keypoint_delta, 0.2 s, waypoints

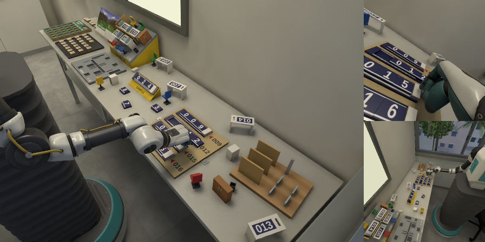R -13 700 638, 21 94 28, 75 -33 57, 0, tips 21 44 80, 17 48 124, 6 44 75, -10 40 66, -22 39 60. Base. Camera 754, -1 68 74, 100 1 0

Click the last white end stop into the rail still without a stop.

R492505515498501499499502499t500500500i499501500m500500500r500500501l500500500 B500500500
